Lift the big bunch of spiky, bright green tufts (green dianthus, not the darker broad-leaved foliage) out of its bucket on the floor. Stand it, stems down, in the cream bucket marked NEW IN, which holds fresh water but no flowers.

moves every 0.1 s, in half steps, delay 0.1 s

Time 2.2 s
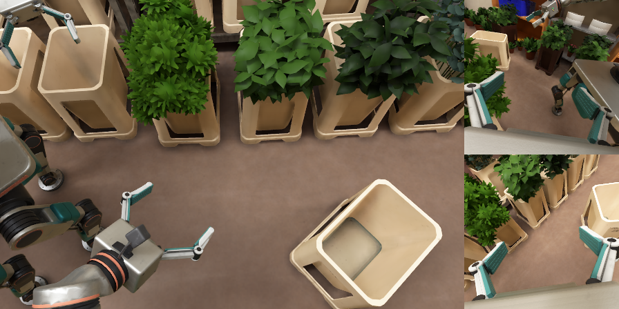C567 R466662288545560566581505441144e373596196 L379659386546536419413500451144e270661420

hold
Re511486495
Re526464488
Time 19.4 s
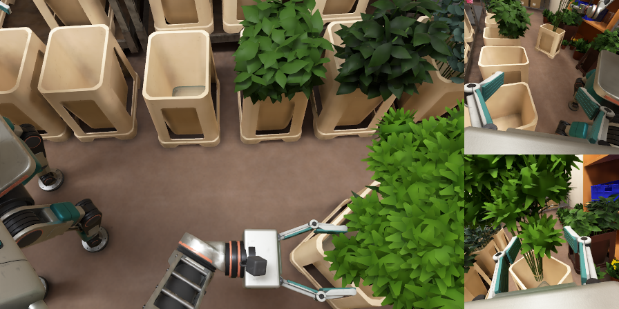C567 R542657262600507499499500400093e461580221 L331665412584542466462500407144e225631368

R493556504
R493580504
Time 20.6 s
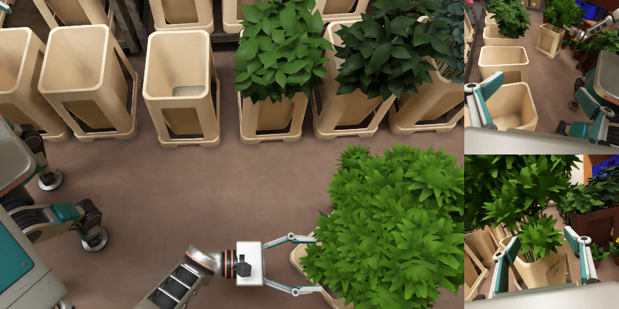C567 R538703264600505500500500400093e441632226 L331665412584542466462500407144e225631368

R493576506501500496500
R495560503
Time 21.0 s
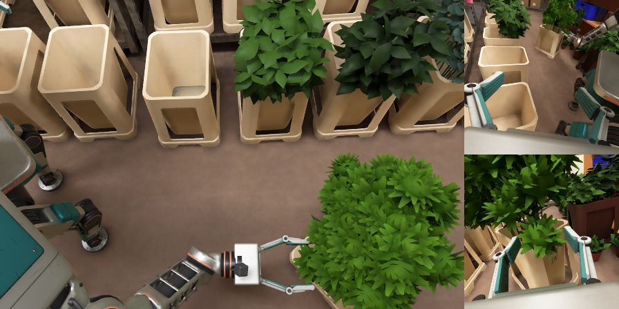C567 R537717264600504500500500400093e438643235 L331665412584542466462500407144e225631368

R495536503
R495532503
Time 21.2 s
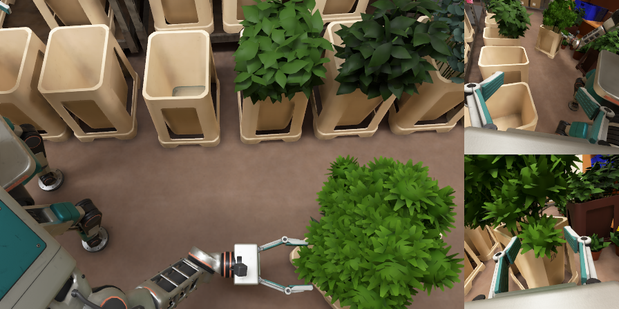C567 R537720264600503499499500400093e437646239 L331665412584542466462500407144e225631368

R495526503
R495522503
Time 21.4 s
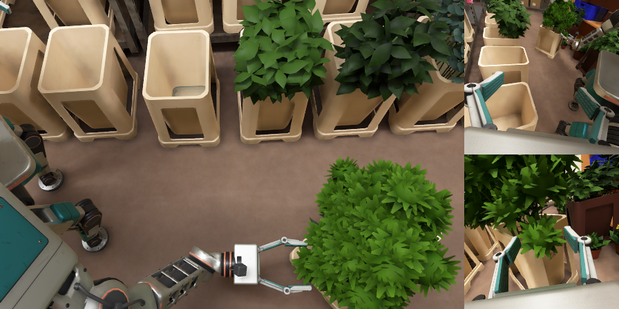C567 R537723264600503498498501400093e436648242 L331665412584542466462500407144e225631368

R495516503
hold
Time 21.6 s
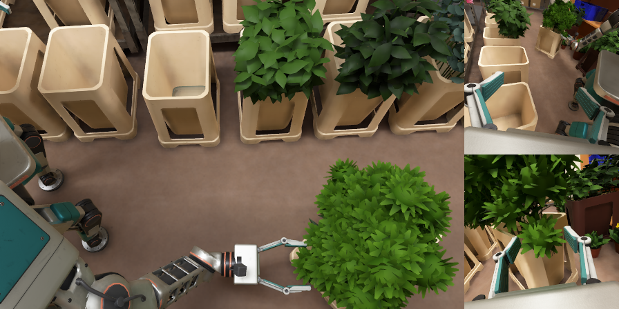C567 R537725264600503498498501400093e436649244 L331665412584542466462500407144e225631368

hold
hold
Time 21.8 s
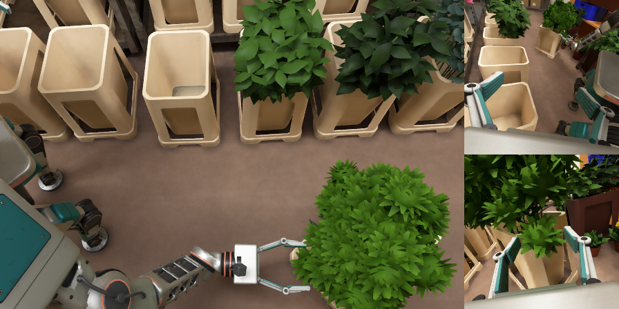C567 R537726264600503497497501400093e436650245 L331665412584542466462500407144e225631368

hold
R500498500501500496500
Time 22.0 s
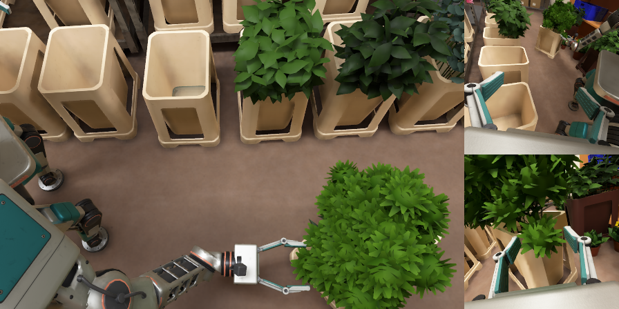C567 R537726264600504497497501400093e436650245 L331665412584542466462500407144e225631368

hold
R500498500
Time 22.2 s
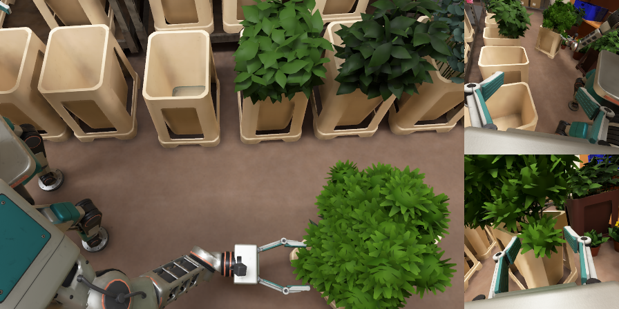C567 R537726264600504497497501400093e436650245 L331665412584542466462500407144e225631368

hold
R500498500500500500539
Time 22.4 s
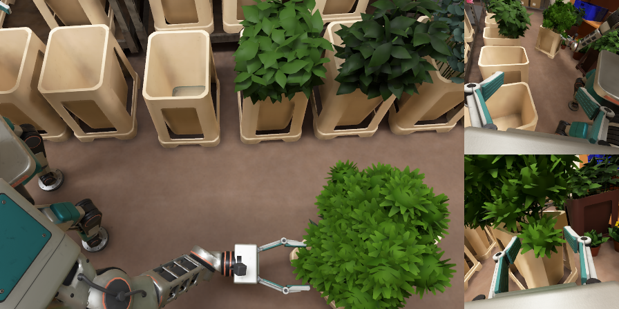C567 R537726264600503497497501400093e436650246 L331665412584542466462500407144e225631368

hold
hold
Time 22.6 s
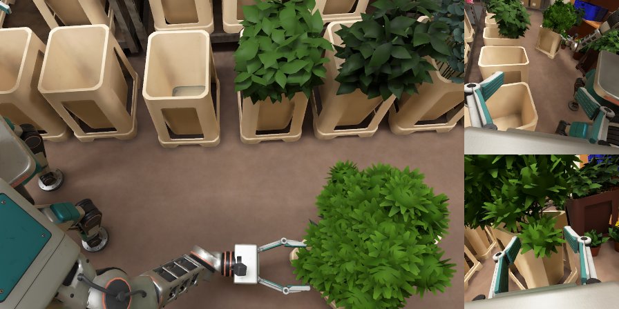C567 R537726264600503497497501400093e436650245 L331665412584542466462500407144e225631368

hold
hold
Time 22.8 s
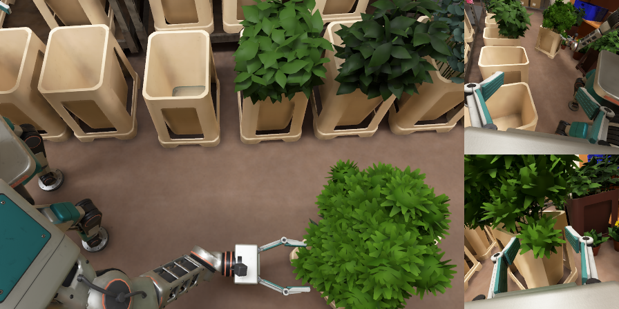C567 R537726264600504496496501400107e436650245 L331665412584542466462500407144e225631368

R498500499
hold
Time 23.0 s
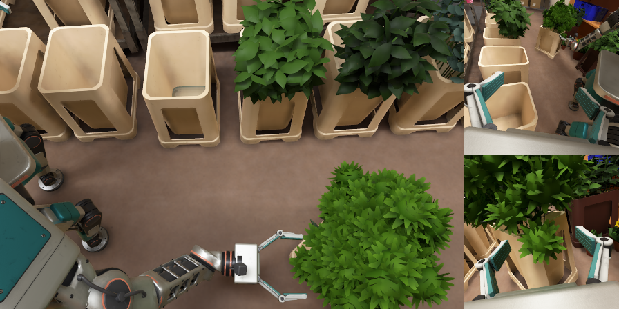C567 R537726264600504497497501400132e436650245 L331665412584542466462500407144e225631368

hold
hold
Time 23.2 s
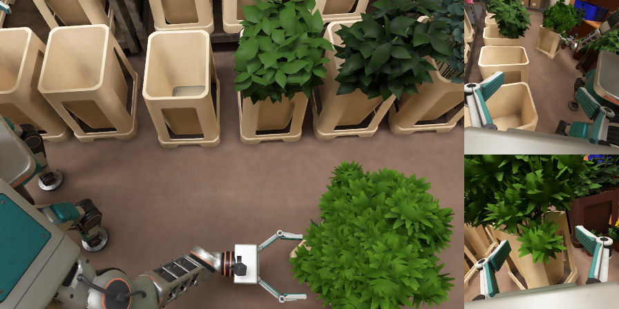C567 R537726264600503497497501400132e436650245 L331665412584542466462500407144e225631368

R492500502499498502500
R484500504497494507500
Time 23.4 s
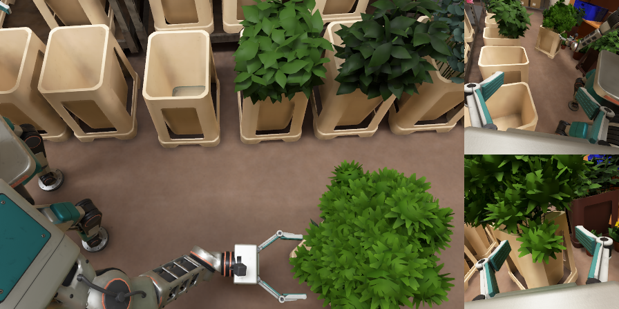C567 R537726264600503497497501400132e436650245 L331665412584542466462500407144e225631368

R470498505498494509500
R458496504498496509500
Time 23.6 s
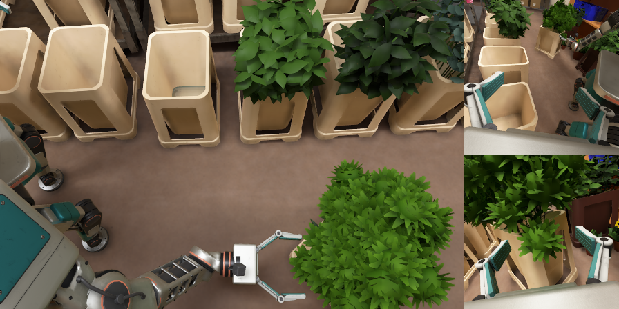C567 R535726264600505498498500400132e435649242 L331665412584542466462500407144e225631368

R443492503500498510500
R434484499499500515500
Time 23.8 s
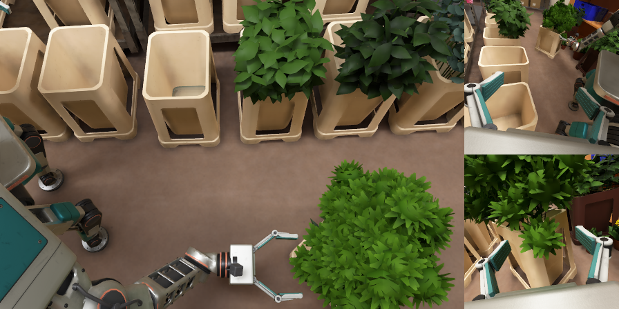C567 R533726265600507499499500400132e435648240 L331665412584542466462500407144e225631368

R428472501501500520500
R426462499500500527500
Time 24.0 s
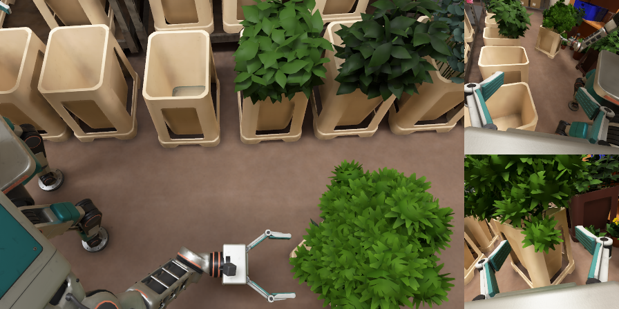C567 R528725265599511499499500400132e433645235 L331665412584542466462500407144e225631368

R426452501501500531500
R426444501500500535500
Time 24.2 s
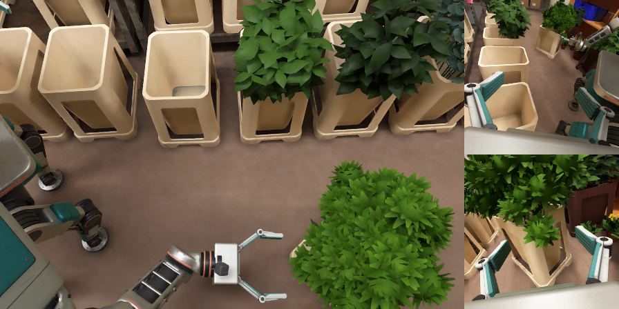C567 R522722265598517499499500400132e433640228 L331665412584542466462500407144e225631368

R431442502500498535500
R437446503500498533500
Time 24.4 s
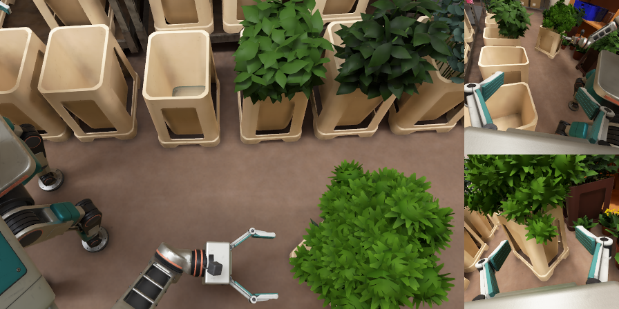C567 R516718265596526499499500400132e434632221 L331665412584542466462500407144e225631368

R450458504500498527500e538414468
R464470502500500518500
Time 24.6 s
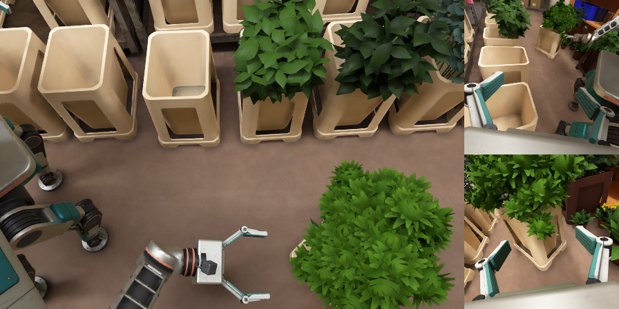C567 R511714265593536499499500400132e437623216 L331665412584542466462500407144e225631368

R480482501
R490490500499500506500
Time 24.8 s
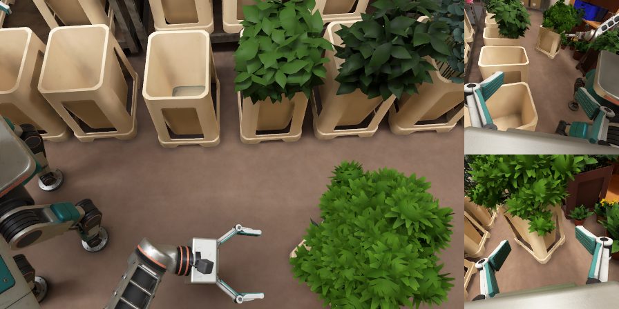C567 R507711265591542500500500400132e439617214 L331665412584542466462500407144e225631368

hold
hold
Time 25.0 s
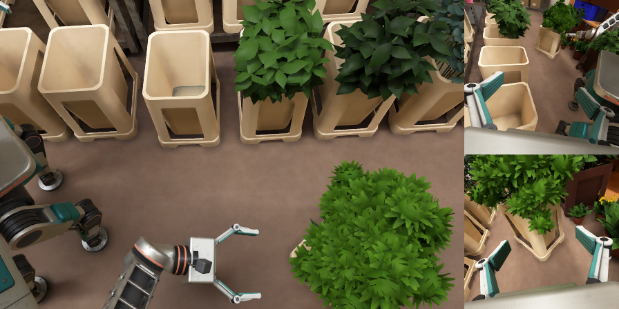C567 R506710265590543500500500400132e440615214 L331665412584542466462500407144e225631368

hold
hold
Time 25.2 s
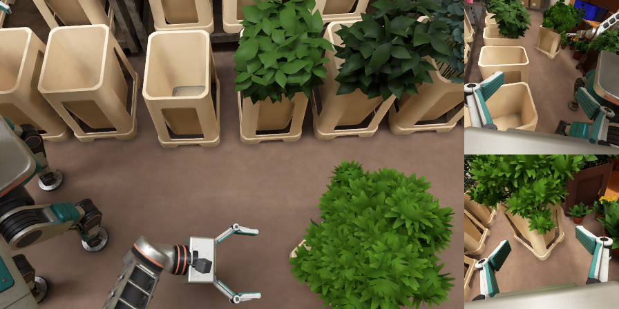C567 R506710265590544500500500400132e441614214 L331665412584542466462500407144e225631368

hold
hold
